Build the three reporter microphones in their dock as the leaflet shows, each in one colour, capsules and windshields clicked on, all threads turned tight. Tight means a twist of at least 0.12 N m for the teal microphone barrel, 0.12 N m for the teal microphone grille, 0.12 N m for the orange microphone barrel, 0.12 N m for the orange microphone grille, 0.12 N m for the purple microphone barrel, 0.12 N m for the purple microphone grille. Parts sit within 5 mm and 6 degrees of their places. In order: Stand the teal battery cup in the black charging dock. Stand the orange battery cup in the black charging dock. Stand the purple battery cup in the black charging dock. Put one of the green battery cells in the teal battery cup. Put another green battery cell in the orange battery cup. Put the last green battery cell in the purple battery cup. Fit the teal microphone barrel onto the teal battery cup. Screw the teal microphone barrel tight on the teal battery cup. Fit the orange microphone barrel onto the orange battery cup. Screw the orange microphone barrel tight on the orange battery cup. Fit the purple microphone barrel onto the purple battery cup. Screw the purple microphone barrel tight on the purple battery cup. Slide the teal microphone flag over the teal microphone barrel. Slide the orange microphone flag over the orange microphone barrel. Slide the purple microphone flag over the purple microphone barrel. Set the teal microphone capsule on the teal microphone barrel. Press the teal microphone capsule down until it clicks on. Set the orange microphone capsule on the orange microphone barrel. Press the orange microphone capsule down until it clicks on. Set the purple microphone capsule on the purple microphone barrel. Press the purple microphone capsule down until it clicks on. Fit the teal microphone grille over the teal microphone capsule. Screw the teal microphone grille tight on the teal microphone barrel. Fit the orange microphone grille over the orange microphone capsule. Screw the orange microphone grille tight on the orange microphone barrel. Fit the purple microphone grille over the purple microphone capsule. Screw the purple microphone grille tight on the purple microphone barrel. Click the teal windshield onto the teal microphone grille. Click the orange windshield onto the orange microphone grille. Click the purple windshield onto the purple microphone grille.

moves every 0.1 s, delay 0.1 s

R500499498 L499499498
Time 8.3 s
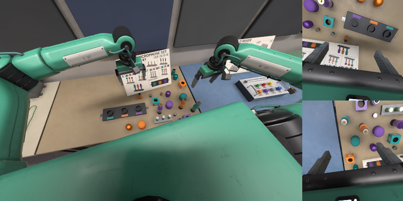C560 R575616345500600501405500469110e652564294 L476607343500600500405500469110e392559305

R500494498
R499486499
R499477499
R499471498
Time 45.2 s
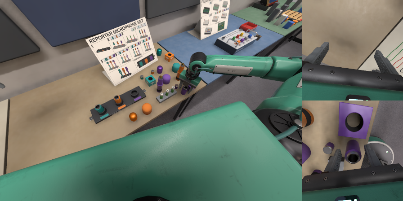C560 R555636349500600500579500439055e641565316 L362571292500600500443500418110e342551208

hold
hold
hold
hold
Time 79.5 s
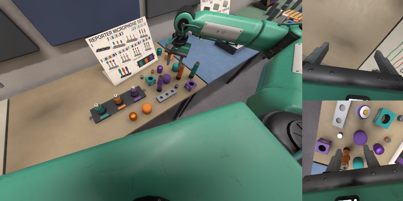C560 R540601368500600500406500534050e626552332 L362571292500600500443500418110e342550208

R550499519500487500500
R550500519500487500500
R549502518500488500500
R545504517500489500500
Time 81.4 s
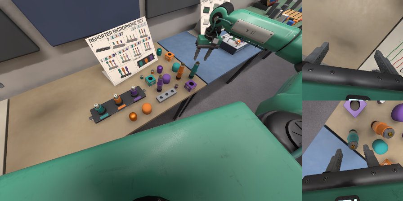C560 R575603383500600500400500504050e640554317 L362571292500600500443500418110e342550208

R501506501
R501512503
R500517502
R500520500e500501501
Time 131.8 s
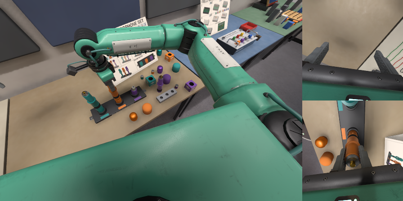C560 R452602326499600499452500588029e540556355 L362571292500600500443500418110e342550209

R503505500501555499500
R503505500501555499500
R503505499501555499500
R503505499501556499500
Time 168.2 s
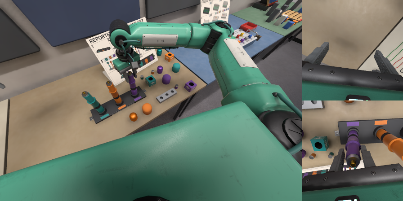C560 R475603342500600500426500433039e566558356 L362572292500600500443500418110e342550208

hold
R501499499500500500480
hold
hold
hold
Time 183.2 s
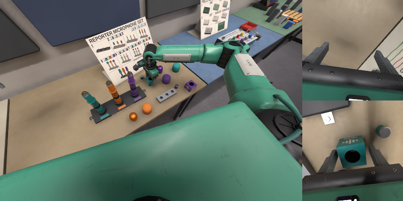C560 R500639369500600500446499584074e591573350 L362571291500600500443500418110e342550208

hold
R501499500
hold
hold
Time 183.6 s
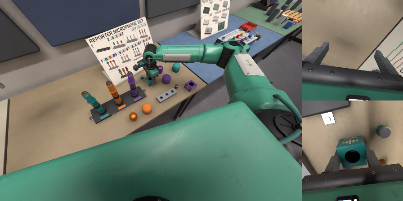C560 R500639369500600500446500584053e591573350 L362571291500600500443500418110e342550208

hold
R500490499
R497479499
R487467497
R476460495
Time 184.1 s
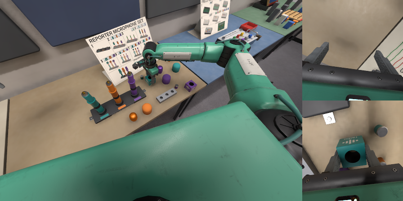C560 R497631369500600500446499584053e588570352 L362571291500600500443500418110e342550208

R469458494500499500500
R466459493
R466460491
R467461489
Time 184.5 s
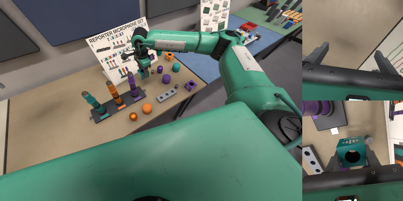C560 R484615366500600500445500584053e575562355 L362571291500600500443500418110e342550208

R465463487
R463466484
R462470480
R461473477
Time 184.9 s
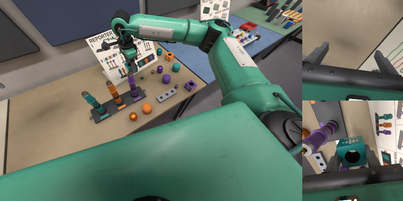C560 R466599359500600500445500584053e559555357 L362571291500600500443500418110e342550208

R463473474
R465473472
R467473469500499500500
R469474466
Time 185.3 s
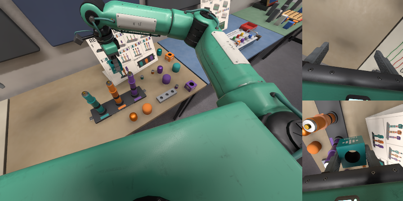C560 R452589349500600500445500584053e542548354 L362571291500600500443500418110e343550208

R471477463e466481490
R472481460500500501500e470472488
R474489457e471476487
R477497455
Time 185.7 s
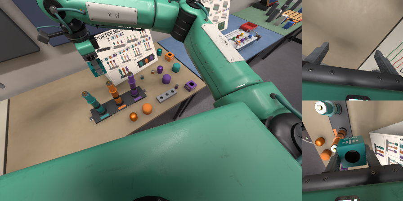C560 R439580332500600500445500583053e528537349 L363572292500600500443500418110e343550208

R480503457
R484504461
R491503471500499500500
R496502482
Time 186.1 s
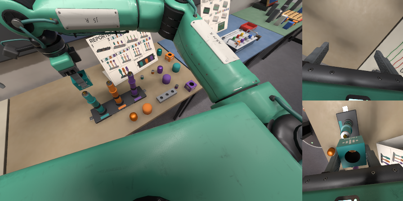C560 R430581313500600500444500583053e517537345 L363572292500600500443500418110e343550208

R499500492
hold
hold
hold
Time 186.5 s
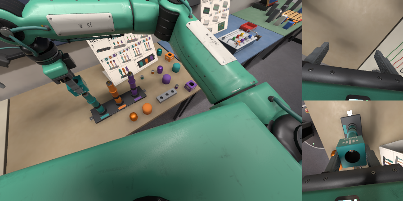C560 R430581311500600500444500583053e516537344 L363571292500600500443500418110e343550208

R501505499
R501511498501501500500
R501515499
R501517500
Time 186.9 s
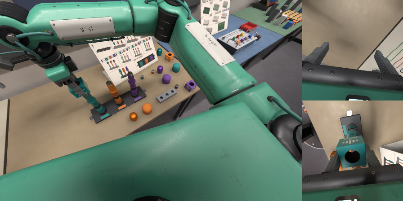C560 R429586311500600501445500583053e516539344 L363571292500600500443500418110e343550208

R501518500
R502519500
R502518499
R501518499
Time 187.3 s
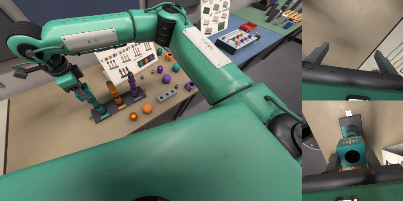C560 R429595311500600500445500583053e516543345 L363571292500600500443500418110e343550208

R501519499
R501518499
R502513500
R502507500
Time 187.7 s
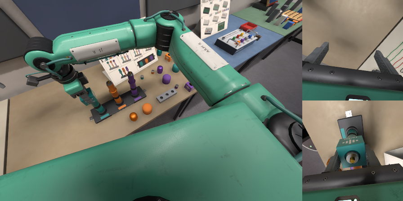C560 R429602311500600500445500583053e516547346 L363571292500600500443500418110e343550208

hold
hold
R501500500
hold
R501500500500500500515
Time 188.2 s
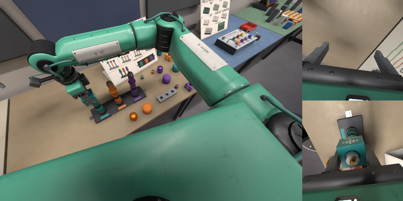C560 R429602311500600500445500583053e516548346 L363571292500600500443500418110e343550208

hold
hold
hold
R501497499
R501489499
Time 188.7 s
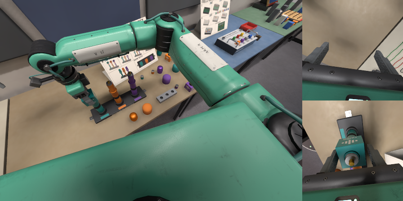C560 R429603311500600500445500583068e516548346 L363571292500600500443500418110e343550208

R502479499
R504470501
R508465506500500500506
R516469516500499500500
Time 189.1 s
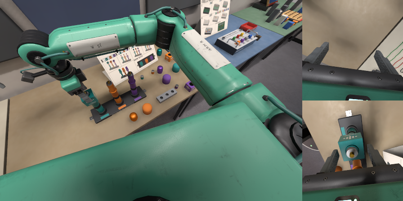C560 R430593312500600500444500583071e518542346 L363571292500600500443500418110e343550208

R525478525
R532485533500499500500
R535489537500498500500
R536493537
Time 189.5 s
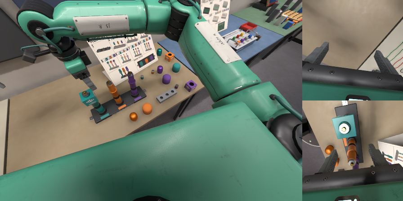C560 R441584324500600500443500582074e532539351 L363571292500600500443500418110e343550208

R536496537500499500500
R536498538500498500500
R537499538
R537500538500499500500
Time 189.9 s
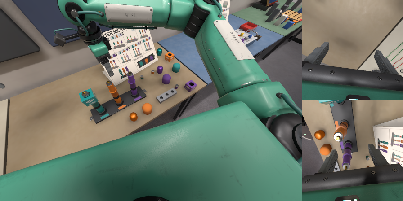C560 R456583341499600500441499581074e550541355 L362571292500600500443500418110e343550208

R536500538500498500500
R536503538
R535508537500499500500
R535515536500499500500
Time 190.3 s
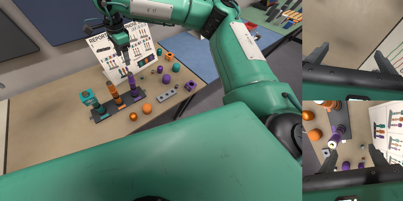C560 R471584359499600500439499579074e566544356 L362571291500600500443500418110e342550208

R534519536500499500500
R533520535500498500500
R533520534
R534519535501499500500
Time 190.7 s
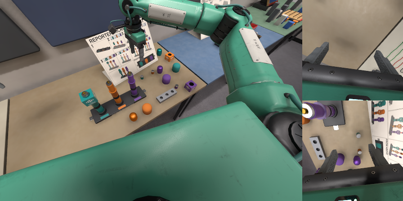C560 R487594377499600500437500578074e578549355 L362571291500600500443500418110e342550208

R534520535501499500500
R533520535500499500500
R533520535500498500500
R533519535
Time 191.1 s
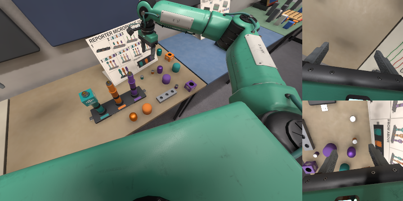C560 R501603393499600500435500576074e586554353 L362571291500600500443500418110e342550208

R534520535501499500500
R534520535
R533519535501499500500
R533520535500498500500
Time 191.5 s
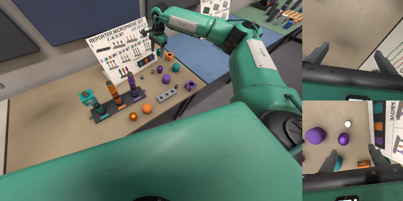C560 R513611407499600500435500576074e590558352 L362571291500600500443500418110e342550208

R533520535
R533519535501499500500
R532519534501498500500
R530517532
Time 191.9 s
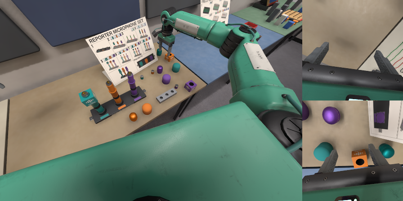C560 R528621423499600499433500574074e589562352 L362571291500600500443500418110e342550208

R526515528501499499500
R519511520
R511506511
R505501504
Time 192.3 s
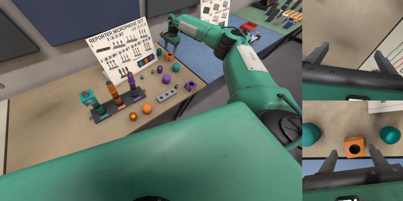C560 R537627434500600500432500573074e584564353 L362571291500600500443500418110e342550207

hold
hold
hold
hold
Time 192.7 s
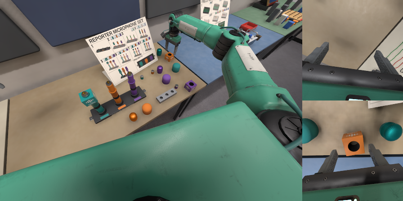C560 R538628434500600500432500573074e584564353 L362571291500600500443500418110e342550207

hold
hold
R500499499
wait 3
R501505500500499501500
R501512502
R501516502
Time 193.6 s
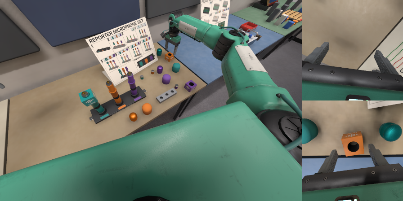C560 R538629435499600500431500573074e583565353 L362571291500600500443500418110e342550208

R501517500
R501517499
R501516499
R501512499
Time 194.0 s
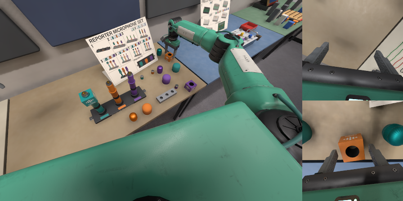C560 R538637435499600500431500573074e581569353 L362571291500600500443500418110e342550208

R501507499
R500502499
hold
R501499499500500500469
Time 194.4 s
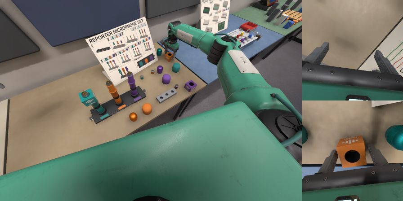C560 R538640435499600500431500573074e581570353 L362571291500600500443500418110e342550207

hold
hold
hold
hold
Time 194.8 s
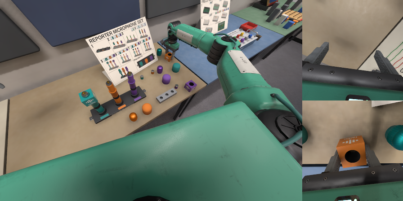C560 R538640435499600500431500573053e581570353 L362571291500600500443500418110e342550208

hold
R500489498
R498479495
R492472487
R484470477500501500500
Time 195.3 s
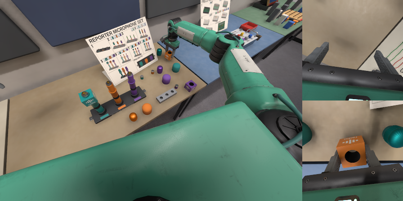C560 R536633433499600500431500573053e584567353 L362571291500600499443500418110e342550207

R477470469e514484498
R473473464499501500500
R471474462499502500500
R471474462
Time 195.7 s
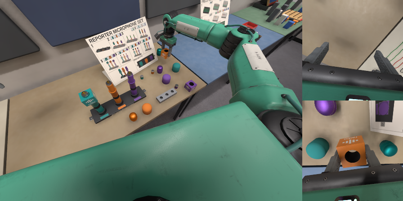C560 R525620418500600500433500574053e591560352 L362571291500600500443500418110e342550208

R470474462499502501500
R471474462
R471474462500502500500
R470474462
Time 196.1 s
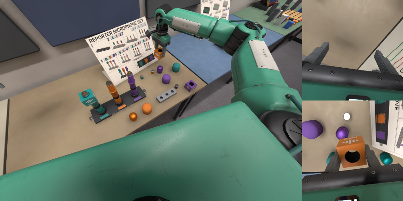C560 R512609402500600501435499576053e591556352 L362571291500600499443500418110e342550208

R470473462499501500500
R471473462499502500500
R471474462
R471474462500502500500
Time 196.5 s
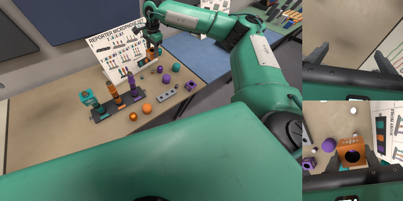C560 R497596383500600501437500577053e586551353 L362571291500600499443500418110e342550208

R471474462
R472474463499501501500
R472474463499502501500
R471474462e473484503
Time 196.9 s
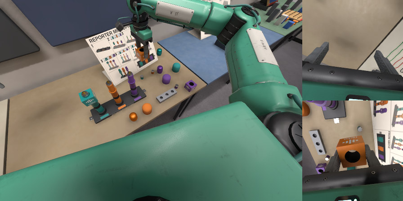C560 R486586369499600500439499579053e577546355 L362571291500600499443500418110e342550208

R471477461500501500500e471482502
R470482460500502500500
R469490459500502500500
R468496458500502500500
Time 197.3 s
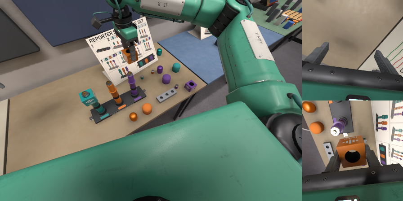C560 R472579352500600500441500580053e564539355 L362571291500600500443500418110e342550208

R467500458
R468502458500502501500
R470503460
R474504465500501500500
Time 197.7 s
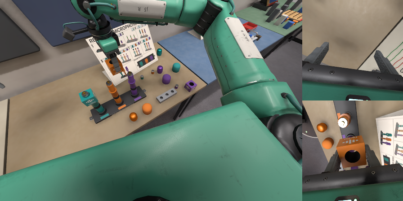C560 R457580331500600500443499582053e548538354 L362571292500600500443500418110e343550208

R482504475500501500500
R490503485
R497501493
hold
